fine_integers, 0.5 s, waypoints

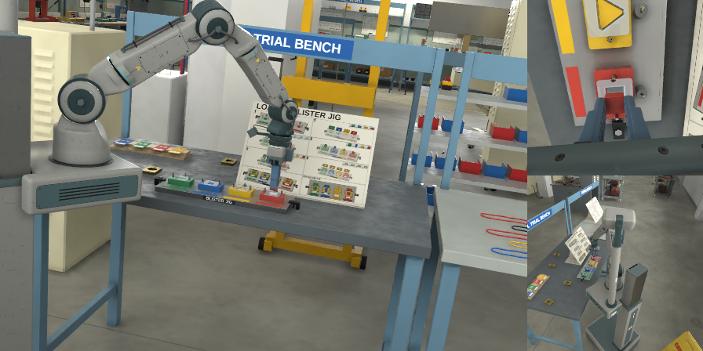R 595 -183 908, 0 1 -100, 81 58 0, 21. Base. Camera -676 -1470 1423, 66 70 -26, 74 -66 11
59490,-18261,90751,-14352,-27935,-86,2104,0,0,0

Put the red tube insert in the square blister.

59553,-18174,90186,-14544,-27868,-60,1224,9,1,1
